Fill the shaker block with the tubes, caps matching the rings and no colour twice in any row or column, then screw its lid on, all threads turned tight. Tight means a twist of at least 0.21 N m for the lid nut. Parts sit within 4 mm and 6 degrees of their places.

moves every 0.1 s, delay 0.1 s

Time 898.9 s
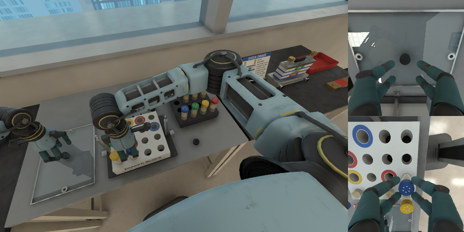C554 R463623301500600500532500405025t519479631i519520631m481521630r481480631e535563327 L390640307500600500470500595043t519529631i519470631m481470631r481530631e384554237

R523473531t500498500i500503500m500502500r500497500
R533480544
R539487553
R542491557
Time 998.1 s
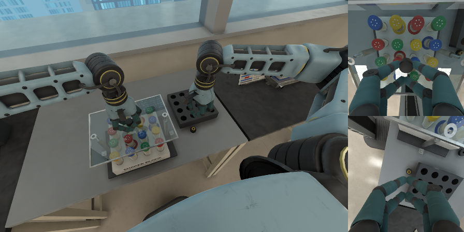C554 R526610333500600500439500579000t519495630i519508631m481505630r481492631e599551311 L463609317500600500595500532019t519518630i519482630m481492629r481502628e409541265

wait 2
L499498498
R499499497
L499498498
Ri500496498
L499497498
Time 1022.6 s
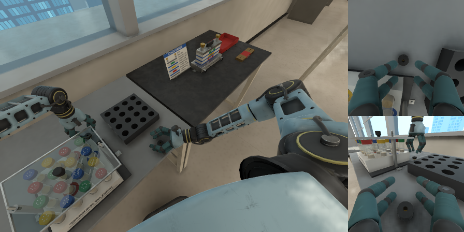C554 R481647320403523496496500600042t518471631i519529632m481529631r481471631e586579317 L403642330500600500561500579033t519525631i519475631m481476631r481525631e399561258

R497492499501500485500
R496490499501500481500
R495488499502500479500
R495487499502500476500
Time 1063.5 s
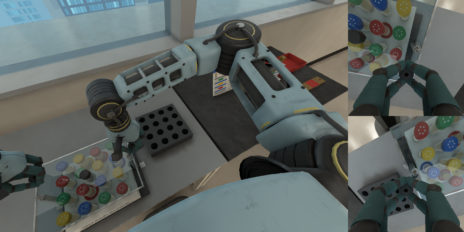C554 R467613300501600500400501492000t519496630i519506630m481510630r481490631e537547328 L401613274500600501425501434000t520504630i519496631m481496631r481506631e379551200

R490500500t500508496i500486492m500486493r500516492 L493499486499484500500
Rt500506497i500488494m500489495r500513494 L497499493
hold
hold
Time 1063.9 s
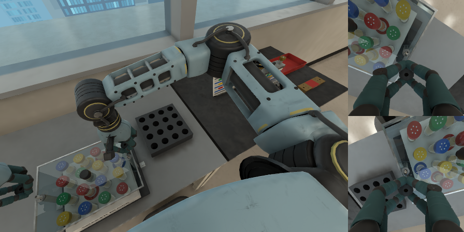C554 R462613300500600500401500486000t519496630i519507630m481511630r481490631e533548327 L396613268500600500442500419000t520504630i519496631m481496631r481506631e381554193

hold
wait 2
R502499500 L502499500
R503499500 L503499500
hold
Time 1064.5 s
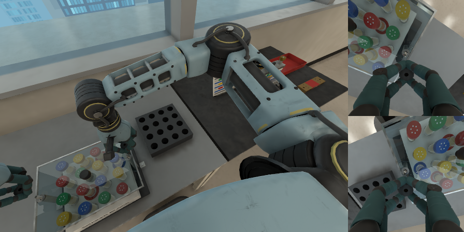C554 R462613300500600500401500486000t519495630i519507630m481511630r481490631e533548327 L396613267500600500442500419000t520504630i519496631m481496631r481506631e381554193

hold
hold
hold
R503500494500495500500 L508500496
R504501488500490500500 L515501492
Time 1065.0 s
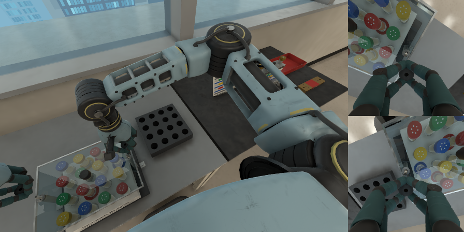C554 R462613300500600500401500485000t519495630i519507630m481511630r481490631e533548327 L397613267500600500442500419000t520504630i519496631m481496631r481506631e381554193

R506502483500486500500 L520502489
R506503482500486500500 L520503488
R505503487500490500500 L515503492500501500500
R503504493 L508504496
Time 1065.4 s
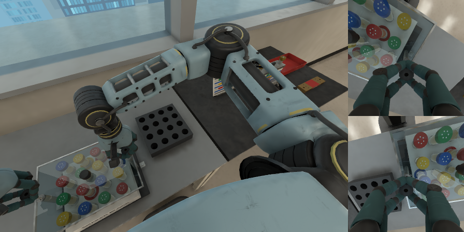C554 R463614295500600500404500472000t519495630i519507630m481511630r481490631e532548327 L402614264500600500442500419000t520504630i519496631m481496631r481506631e381554191

R501506498 L503506499
R501509500 L501509499500500500500
R501511500 L501510499
R502511499 L502511499
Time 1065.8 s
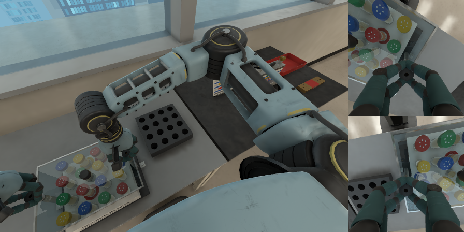C554 R463616294500600500405500469000t519495630i519507630m481511630r481490631e531549326 L403617264500600500441500419000t520504630i519496631m481496631r481506631e381555191

R502509499 L502510499
R502507499 L502508499
hold
R502502500
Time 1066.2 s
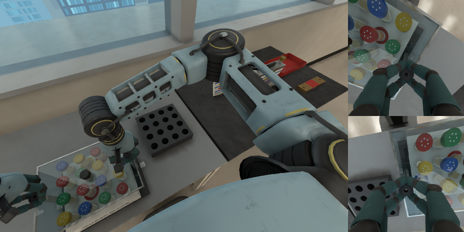C554 R463620294500600500405500469000t519495630i519507630m481511630r481490631e531550326 L403620264500600500441500419000t520503630i519496631m481496631r481506631e381555191

Ri500487494m500487494r500514494
Rt499508496i500485492m500485493r500515492
Rt499509495i500483491m500484492r500517491
Rm500483492r500518491
R502500500500506500500 L503499499500506500500
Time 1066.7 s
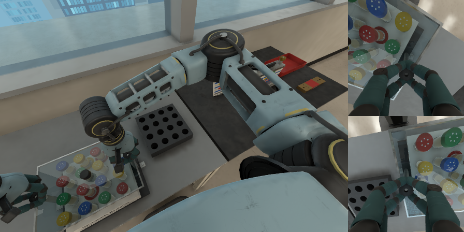C554 R463620294500600500405500469000t519496629i519507630m481511630r481491630e531551326 L403620264500600500441500419000t520503630i519497631m481496631r481506631e381555191

R502500500500517500500t500509496 L503498499500517500500
R502500500500534500500e498498499 L503498499500534500500
R502500500500550500500 L503499499500550500500
R502500499500561501500 L502499499500562500500
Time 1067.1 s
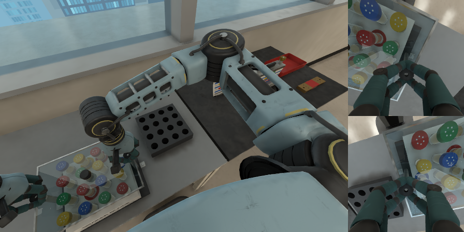C554 R463620294500600500401500485000t519495629i519506630m481510630r481492630e531550326 L403620264500600500429500429000t520503630i519497631m481496631r481506631e381555191

R501500499500567501500 L502499499500568500500
R501500499500569500500 L502498499500570500500
R501500499500570500500e496496498 L502498499500571501500
R501500500500570500500 L502499499500571501500
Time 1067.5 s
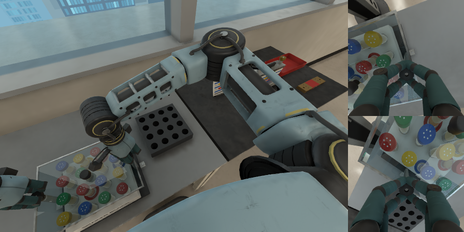C554 R463620294500600500416500555000t519495630i519506630m481508629r481494629e531550326 L403621264500600500400500495000t520503630i519497631m481496631r481506631e381556191

R501500500501570500500i500483491 L502499499500570501500
R501500500501570500500 L502498499500570500500
R501500500500570500500 L502498499500570500500m500518490
R502500500500570500500 L502499499500570500500
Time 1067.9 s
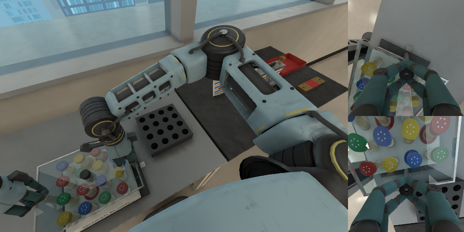C554 R463620294500600500482500598000t519495630i519506630m481508629r481494629e531549326 L403621263500600500427500569000t520503630i519497631m481496631r481506631e381556191

R502500499500569500500e500500499 L502499499500570500500e500497501
R502500499500569500500 L502499499500570500500
R502500499500569500500e497495498 L502498500500570500500
R502500499500570500500 L502498499500570500500
